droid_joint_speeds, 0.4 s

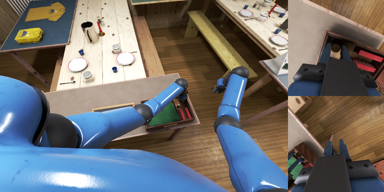R joints 11 40 60 3 -90 -16, 688 -327 162, 17 1 -98, 8 -100 0, 22. L joints -30 37 49 6 -70 -23, 605 -109 74, 17 -21 -96, -78 -63 0, 31. Torso joints 723. Base. Camera 96 20 867, 49 15 -86, 29 -96 0

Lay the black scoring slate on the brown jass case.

[0.00, 0.00, 0.00, 0.00, 0.00, 0.00, 0.77, 0.09, -0.33, 0.93, -0.01, -0.61, 0.05, 0.34, 0.000, 0.000, 0.000, 0.000]
